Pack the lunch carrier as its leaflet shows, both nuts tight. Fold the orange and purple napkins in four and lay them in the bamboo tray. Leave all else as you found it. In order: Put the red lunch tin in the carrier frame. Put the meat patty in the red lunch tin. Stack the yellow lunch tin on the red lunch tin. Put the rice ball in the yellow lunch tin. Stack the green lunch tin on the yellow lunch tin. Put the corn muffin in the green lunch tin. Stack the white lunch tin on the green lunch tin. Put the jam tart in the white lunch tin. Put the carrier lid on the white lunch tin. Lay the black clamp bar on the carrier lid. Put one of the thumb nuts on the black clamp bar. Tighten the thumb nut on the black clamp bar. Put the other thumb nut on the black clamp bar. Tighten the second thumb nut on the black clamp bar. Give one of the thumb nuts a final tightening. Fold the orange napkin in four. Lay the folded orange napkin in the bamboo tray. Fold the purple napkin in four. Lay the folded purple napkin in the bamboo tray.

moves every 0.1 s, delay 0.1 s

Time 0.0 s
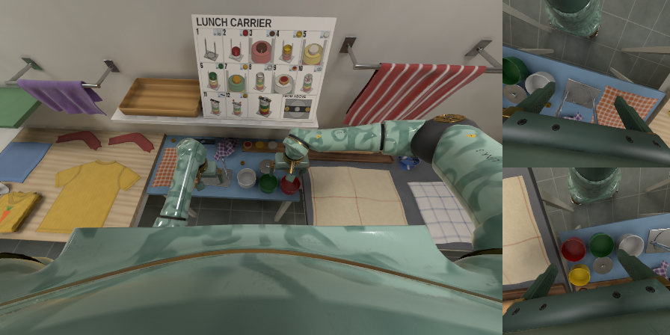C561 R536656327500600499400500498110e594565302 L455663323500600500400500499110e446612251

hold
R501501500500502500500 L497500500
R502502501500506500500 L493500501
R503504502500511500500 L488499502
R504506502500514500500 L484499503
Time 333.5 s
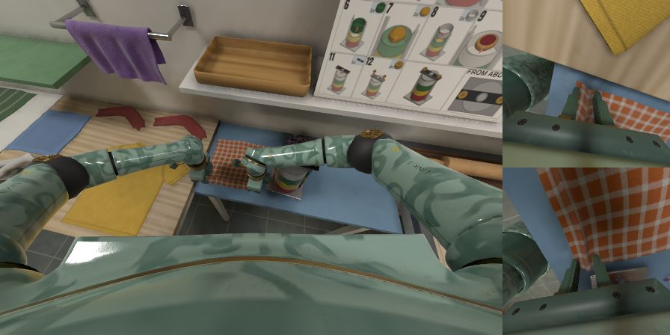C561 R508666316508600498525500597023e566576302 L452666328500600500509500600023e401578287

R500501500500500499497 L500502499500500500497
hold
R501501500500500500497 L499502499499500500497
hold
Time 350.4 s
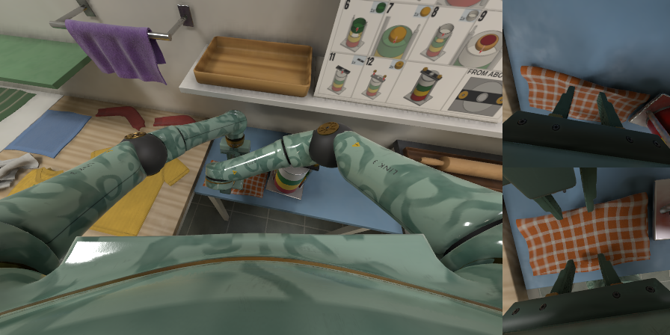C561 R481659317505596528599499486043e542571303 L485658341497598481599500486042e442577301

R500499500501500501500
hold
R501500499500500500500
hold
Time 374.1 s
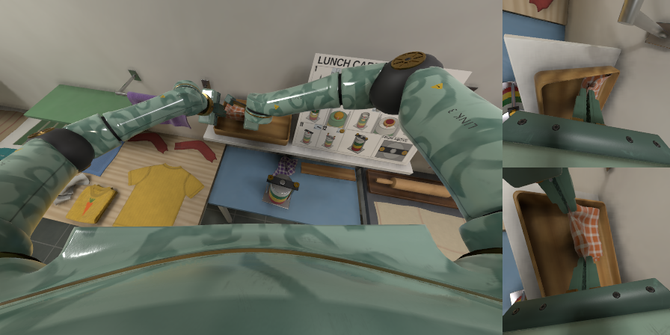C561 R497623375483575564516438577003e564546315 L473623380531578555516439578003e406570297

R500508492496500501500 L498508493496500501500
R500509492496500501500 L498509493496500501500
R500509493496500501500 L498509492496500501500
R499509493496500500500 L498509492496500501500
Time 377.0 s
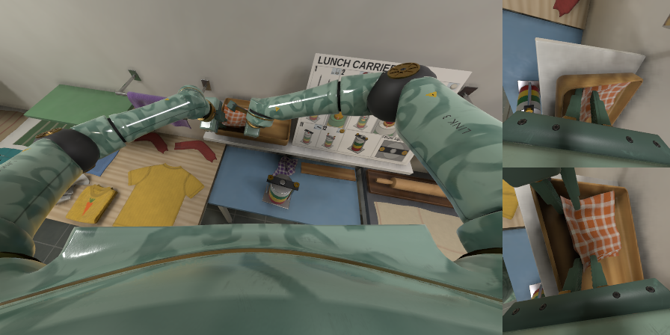C561 R497631370481583553517450585017e565549314 L473631374528585544517450585017e408571298

R502494500 L499494500
R502492499 L499492500
R502490497 L498490498
R503488495 L497488496
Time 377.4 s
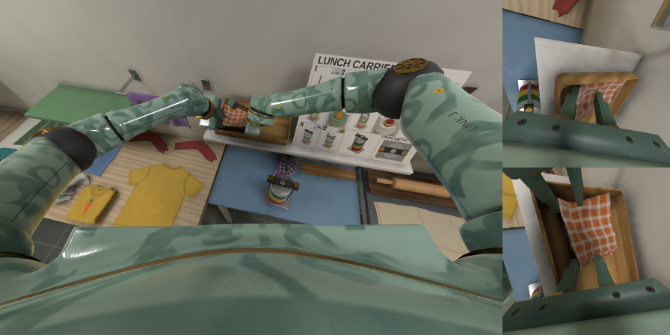C561 R498628370481582554517449584030e567548315 L473628375528585544517450585030e408570298

R503486493 L496486495
R503486492 L495486494
R503487491 L495486493
R503486491 L495485491
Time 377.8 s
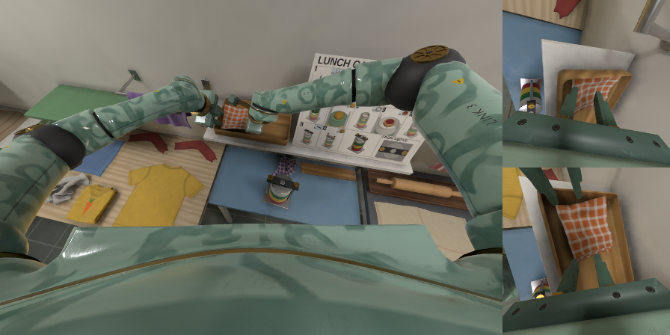C561 R500622367481582554518449584030e570543315 L471622373528585544517450585030e404567298

R503484488 L494484489
R503482485 L492483486500501500500
R503482484 L491483485
R502483484e506483500 L492483486
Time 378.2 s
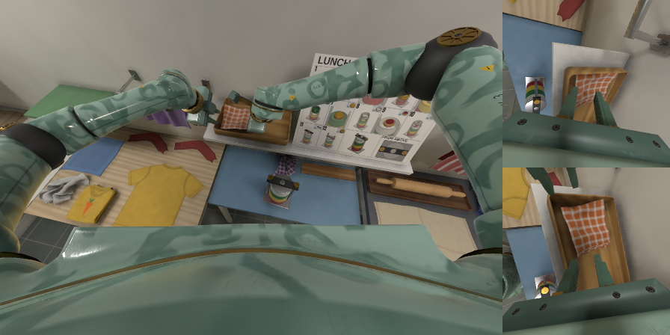C561 R501615361481582554518449584030e574538315 L467615367528585544517450585030e398564295

R502486487 L494486489
R502491491 L495491492
R501496496 L497496496
hold
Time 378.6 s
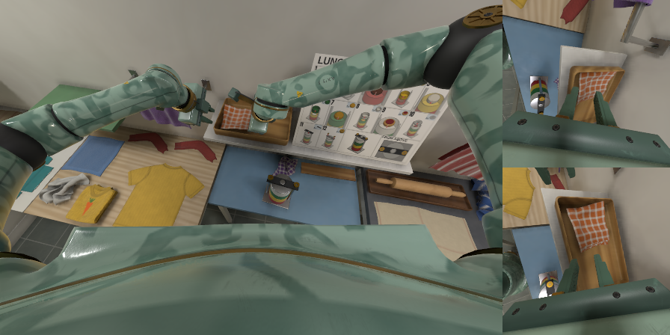C561 R502610357481582554518449584030e576532314 L465609363529585544517450585030e393561293

hold
hold
R500499499
R503499495498499499504 L500499497500500501510
R507500488496498497500 L498498494498499502500
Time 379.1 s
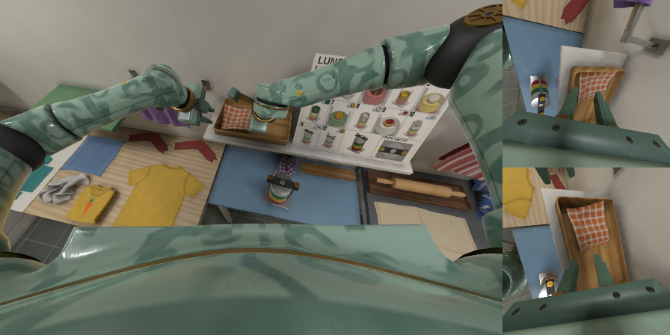C561 R502609357481582553518449584030e576532314 L465610363529585544517450585030e393561293

R513501480494497495500 L495497491497499503500
R518502471492495493500 L494496487495499504500
R522503466490495491500 L493495484494498504500
R524504465489495491500 L493495484494498505500
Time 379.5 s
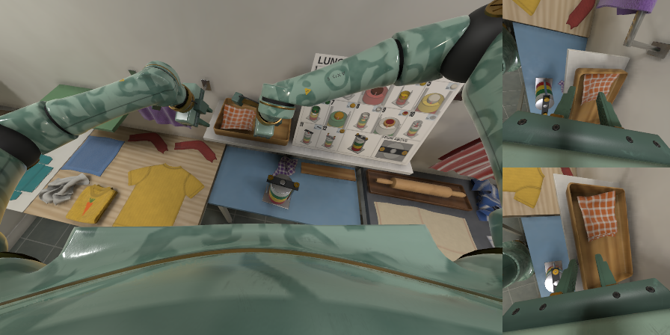C561 R507610348485588545510456589034e580528313 L463608359524588540518455587040e392559293

R526504467490493492500 L493495485495499505500
R530506470491492492500 L493496485495499505500
R534508473492490493500 L493496484494498505500
R537511476494488494500 L492495484494498505500
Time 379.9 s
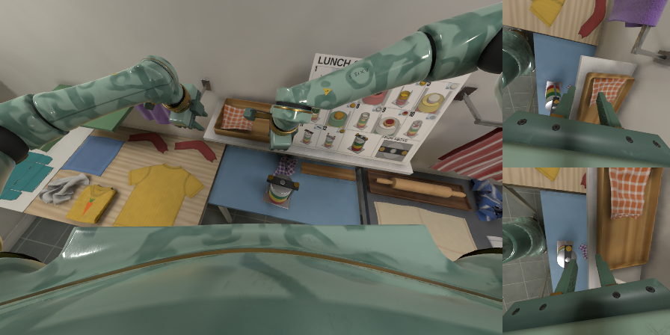C561 R519612334492595531496469595034e586524311 L460606353517593534519463591040e390555293

R538512479495486495500 L492495485494498505500
R539512481495486496500 L493495484494498504500
R540512482495487496500e532505482 L493495484494499504500
R540512482495487495500e537515478 L493495484494499505500
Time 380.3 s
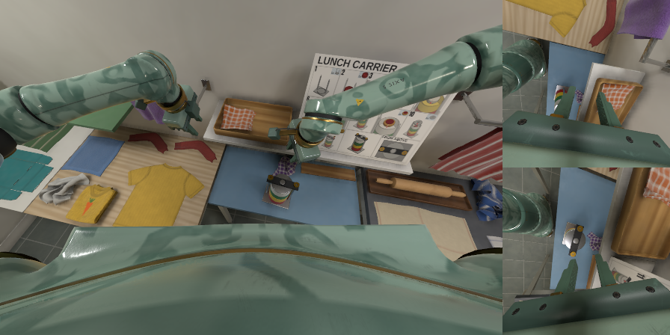C561 R536617325494597522474478594034e599523305 L456604346510596526518473595040e389551293

R540512484495487495500e539521474 L493495485494498505500
R541511487496487496500e538518470 L494494486494498504500
R542510490498486496500e534514468 L494495486494499502500
R542509492499486497500e533515464 L495495486494499501500
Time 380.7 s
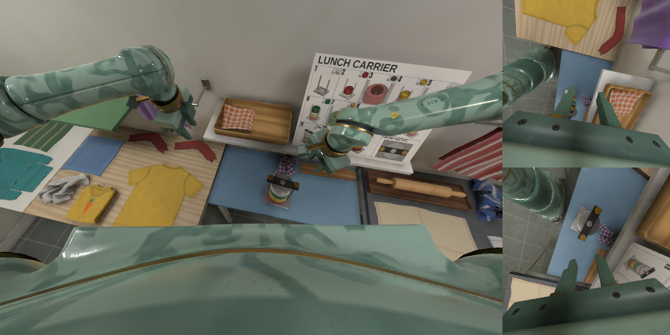C561 R553622318496599514455486588034e616530294 L453602339503598517517483597040e388547293

R542509494500486497500e530515461 L495494487494499501500
R543509495501486497500e526513460 L495494487494499501500
R544508497501486498500e522509460 L495495487494499501500
R544508497500486498500e518507462 L495495488494499501500
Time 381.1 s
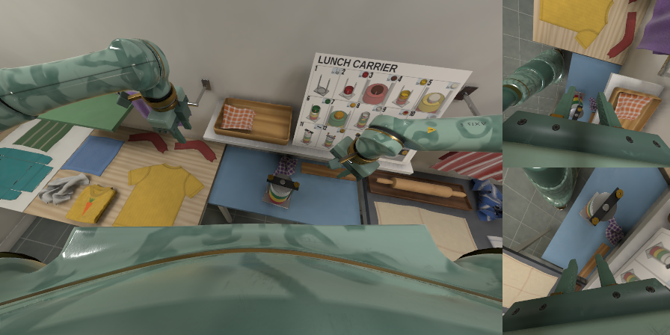C561 R572626315497599513436488576034e629536276 L451599333501600508516492598040e387544293

R538507497500487498500e512503471 L496494489495499501500
R528506497500490498500e508500480 L497496491496499501500
R517503499501494498500e504501488 L498498495
R507501499 L499499498499500500500
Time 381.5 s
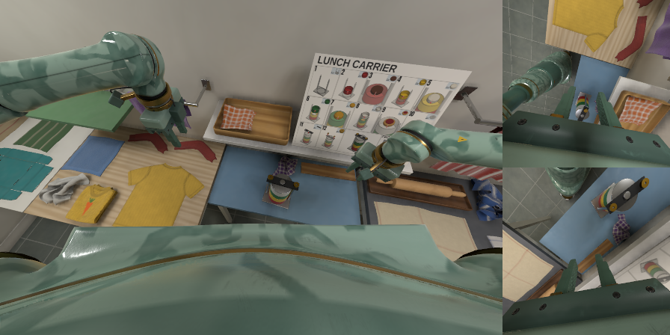C561 R589629314497599513423489563034e635538263 L449597329500600501514499599040e386542292

hold
hold
L500500500
hold
hold
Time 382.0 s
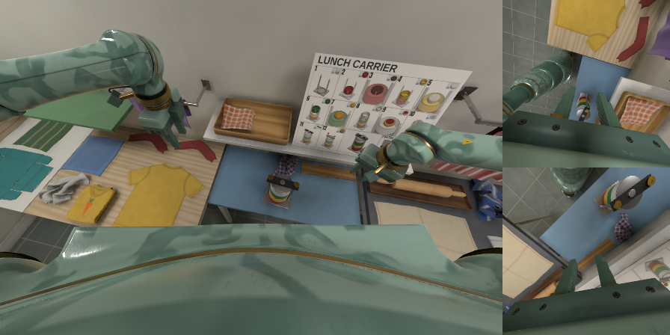C561 R591629314498599514421490561034e636539261 L449597328500600500514500599040e386542292

L500500500
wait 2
L500500500
R500501500 L500502500
R500505500e500509498 L500505500e499502500
R500509500e501516497 L499509499e500505500
R500513499e501518497 L499513499e500511500
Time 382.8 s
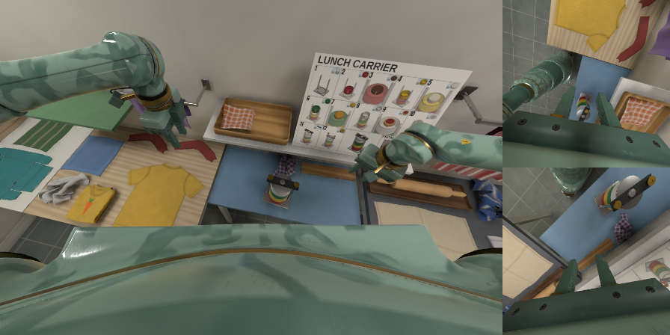C561 R591630314498599514421490561034e636539261 L449598328500600500514500599040e386542292

R500516500e501520498 L500516500e500515500
R500520500e500523498 L500519500e500519501
R500523499e500525499 L500522500e500521500
R500524499e500524500 L500524500e500521500
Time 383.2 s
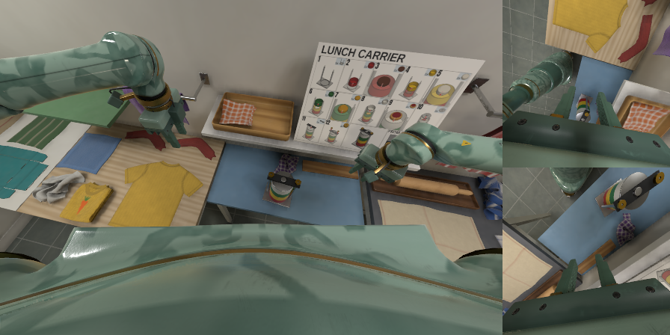C561 R591630314498599514421490561034e636542260 L449598328500600500514500599040e386542292

R500522500e500523500 L500523500e500521500
R500518500e500521499 L500519499e500518501
R500519499e500521499 L500519499e500518501
R500519499e500521499 L500518500e500519501
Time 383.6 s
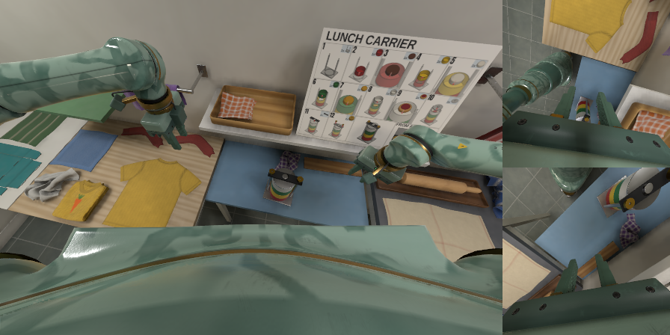C561 R590631313498599513422490561034e636543260 L449599328500600500514500599040e386541292

R500519500e500520500 L500519500e500519501
R500518500e500520500 L500519500e499518501
R500519500e501522499 L500520500e499520501
R500521500e500524499 L500521499e499521501
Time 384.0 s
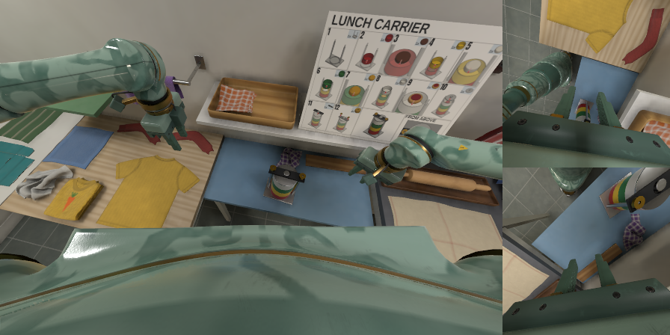C561 R591631313498599513421490561034e636543259 L449599327500600500514500599040e386541292

R500520500e500522500 L500520499e499520501
R500520499e500522500 L499520500e499520501
R499522499e500523500 L499521500e499522501
R500521500499500500500e500522500 L500520500e499521501
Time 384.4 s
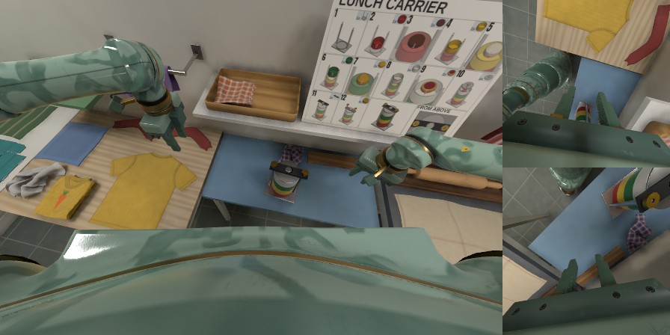C561 R591631312498599514421490561034e636543258 L449599326500600500514500599040e385540291

R500517500e500519500 L500517499e500517502
R500517499e501518500 L500517499e499517502
R500520499e501520500 L500520500e499520502
R500521500e501522500 L500522500e499521502
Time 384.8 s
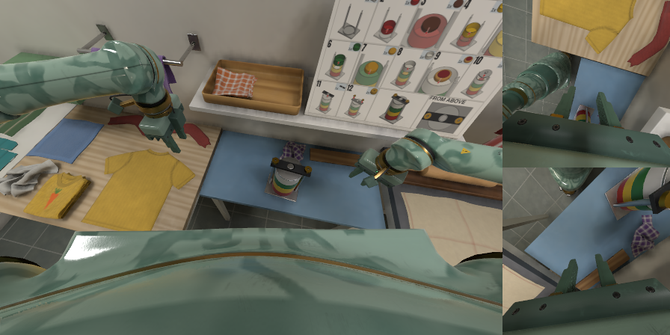C561 R591631310498599513422490561034e636544257 L449599325500600500514500599040e385541291

R500521501e501522500 L500522500e499521502
R500520500e501521499 L500519500e499520502
R500518499e501519499 L500517500e499518502
R500518499e501519500 L500518499e499519502
